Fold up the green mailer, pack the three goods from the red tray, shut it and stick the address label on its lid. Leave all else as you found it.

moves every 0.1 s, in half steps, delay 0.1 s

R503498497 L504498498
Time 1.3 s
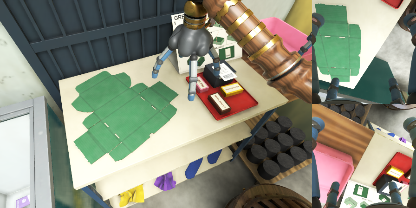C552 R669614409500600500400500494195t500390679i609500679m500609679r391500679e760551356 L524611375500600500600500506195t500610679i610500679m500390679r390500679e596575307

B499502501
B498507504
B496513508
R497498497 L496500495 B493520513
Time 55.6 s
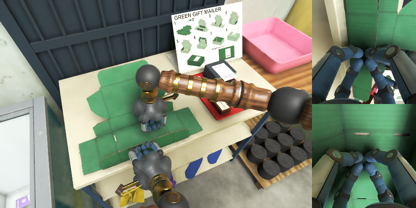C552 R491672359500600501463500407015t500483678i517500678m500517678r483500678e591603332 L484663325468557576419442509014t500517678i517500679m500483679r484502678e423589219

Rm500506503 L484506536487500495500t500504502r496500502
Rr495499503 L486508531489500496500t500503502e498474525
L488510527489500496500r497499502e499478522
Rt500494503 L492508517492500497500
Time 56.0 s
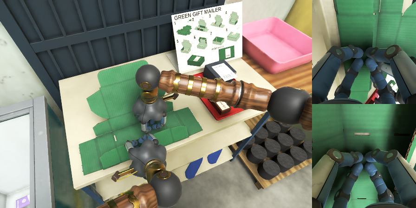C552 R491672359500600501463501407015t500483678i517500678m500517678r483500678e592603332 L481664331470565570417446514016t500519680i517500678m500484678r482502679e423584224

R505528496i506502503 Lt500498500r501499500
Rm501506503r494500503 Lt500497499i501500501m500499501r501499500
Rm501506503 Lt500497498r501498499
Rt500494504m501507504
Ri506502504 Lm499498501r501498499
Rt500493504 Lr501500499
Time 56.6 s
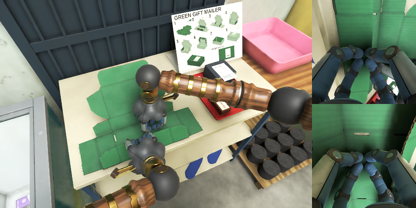C552 R491672359500600501463501407014t500483679i517500678m500517679r483500679e591603332 L481665332471567568416447516013t500517679i516500678m500484678r483499679e423583226

Lm499498502r500501500
Ri507502503r494499503 Li502499502
Rt500492503 L497504508m500497502
hold
Lm499497502
Rm501508504 Lm499497502
Li503500501
Rt500492504i508502504 Lm499496502
hold
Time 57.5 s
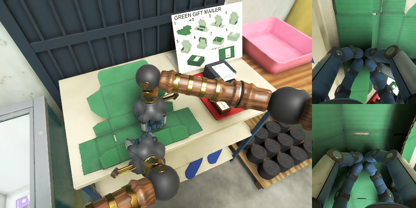C552 R491672359500600501463500407014t500483679i517500679m500517679r482500679e591603332 L481664332471567568416447516013t500517679i517500679m501484679r483500679e423582226

Ri508503504m501509504
hold
Lm498495502
L496506506
Rt500491504r494500504 L500500496505500502500
L507496481511500506500m498495502
Rm501509505 L513496467517500508500i503500502
Ri508502504 L518498458519500509500i501500500r500499500
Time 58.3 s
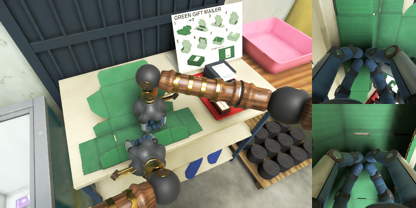C552 R491671359500600501463500407015t500482679i518500679m500517679r483500679e591603332 L481664330470564571417445514015t500517679i518500679m499482679r483501679e422584224

Rm501509504r492500503 L523504454521498508500i499500499m501502499
Rr492500503 L520514453521498508500i498500499m501503499
Rm500510504 L518524458519500509500
L515528466518500509500m501502499
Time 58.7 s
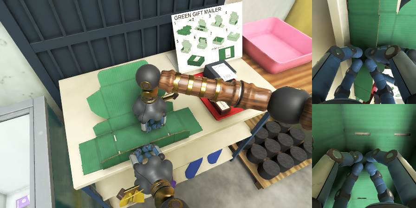C552 R491671359500600501463500407016t500482679i518500679m500517679r483500679e592603332 L485664321467551579421440505016t500517678i518500679m499481680r483500679e424592217

L510520480511500506500
L506508493
Rt500493503
hold
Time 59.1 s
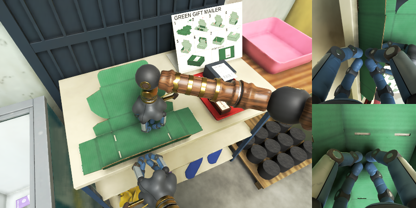C552 R491671359500600501463501407016t500482679i518500679m500517679r483500679e591603332 L487667316465542583423436500014t500517678i517500679m500483679r483500679e426597215

R506528495t500491503i510502504m500512504r491499503 Lt500502500i502500500m500498500r498500500
R506508493t500485503i517502504m500518504r484499503 L501498488t500508500i507500500m500492500r492500500
R507482492t500478502i524501503m500526503r477499502 L503494474t500513500i513500500m500487500r487500500
R507476492t500474500i530501501m500530501r472500500e505492506 L489480463489498494500t500517500i517500500m500483500r483500500
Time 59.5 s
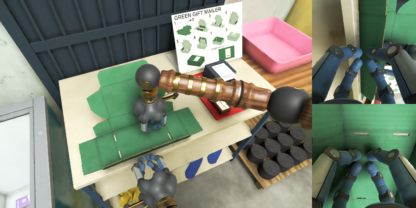C552 R491671359500600500463500407034t500473681i525502681m500526681r474499681e592603332 L487667314465543583423436500022t500521678i520500679m500479678r480500679e426597214

R505484491t500485498i519499498m500519498r483500498e503492505 L472466458474496488500t500518500i519500500m500481500r481500500
R504494489t500490498i511498497m500510497r488501498 L459460464466496483500t500518500i520500500m500481500r481500500e453442451
Rt500492499i508498498m500507498r490501499 L454460477462496480500t500518500i520500500m500481500r480500500e462458436
R502500495t500490500i509499499m500508499r489500500 L451460485462496480500t500518500i520500500m500481500r480500500e465448452
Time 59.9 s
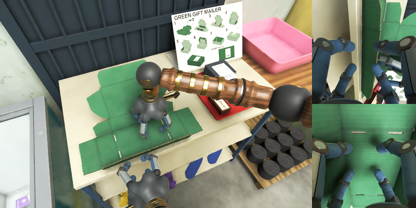C552 R492668357500600500463500407076t500453679i548501679m500549679r453500679e593602333 L480661306468562572417445510065t500543678i542500679m500458678r459500678e419589207

Rt500492500i508500500 L450462488462496480500t500516500i517500500m500483500r482500500e462422480
R505500496r495500500 L453462489461496478500e465408496
R506500495 L447462491462486476500
R506500493 L442466494462470471500
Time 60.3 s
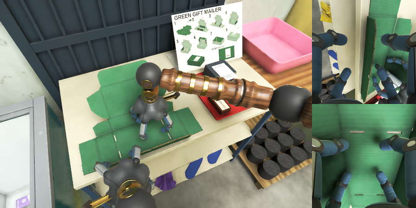C552 R492668357500600500463500407092t500444679i556500679m500556679r444500679e593602332 L471655303476581553410461520100t500560679i559500679m500441678r440500679e411574200

R504500494 L446476497470452470500
R504500494 L454488501484438474500
R504500494 L460500503490430478500
R504498494 L462504504493428481500
